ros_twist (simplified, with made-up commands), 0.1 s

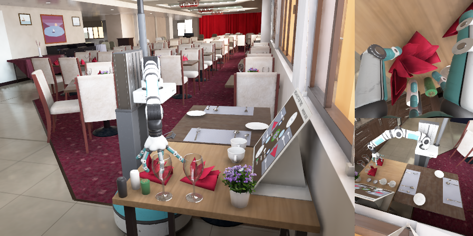R 326 -671 70, 0 0 -100, 1 -100 0, 93, tips 0 -54 146, 113 -36 129, 32 44 147, -32 44 147, -111 -36 131. Base. Camera 759 -1760 659, -28 91 -30, 96 28 -4

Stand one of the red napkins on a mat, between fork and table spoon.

twist: {linear: {x: 0.000, y: 0.000, z: 0.000}, angular: {x: 0.00, y: 0.00, z: 0.00}}
gripper: {position: 0.084}
thumb: {thumb_x: 0.000, thumb_y: 0.000, thumb_z: 0.000}
index: {index_x: 0.000, index_y: 0.000, index_z: 0.000}
middle: {middle_x: 0.000, middle_y: 0.000, middle_z: 0.000}
ring: {ring_x: 0.000, ring_y: 0.000, ring_z: 0.000}
little: {little_x: 0.000, little_y: 0.000, little_z: 0.000}
cmd_vel: {linear: {x: 0.000, y: 0.000}, angular: {z: 0.00}}
